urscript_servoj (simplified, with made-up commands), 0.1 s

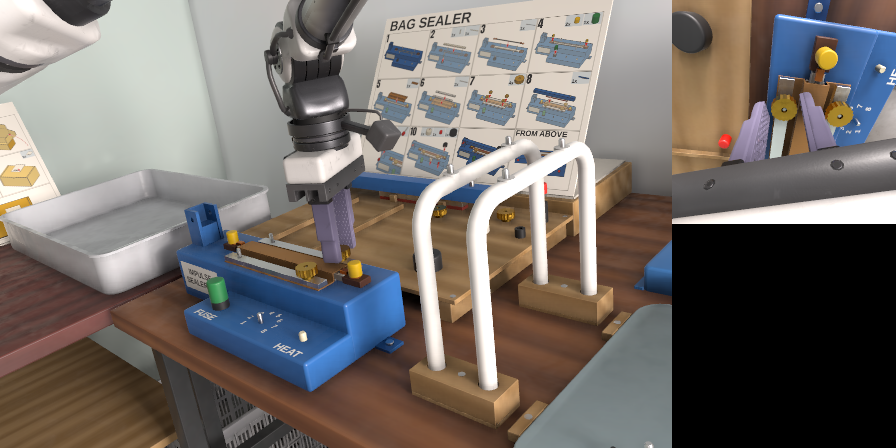R joints 64 107 -106 126 -85 67 135, 627 -30 62, 0 0 -100, -97 -23 0, 32. Torso joints 660. Base. Camera 113 -473 328, 71 62 -33, 60 -78 -15
servoj([1.1105, 1.8733, -1.8584, 2.1974, -1.4800, 1.1655, 2.3626])
rq_move(181)
set_torso([0.660])
set_base([0.000, 0.000, 0.0000])

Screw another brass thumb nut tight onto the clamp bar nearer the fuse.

servoj([1.1118, 1.8782, -1.8494, 2.1953, -1.4697, 1.1705, 2.3537])
rq_move(167)
set_base([0.000, 0.000, -0.0001])
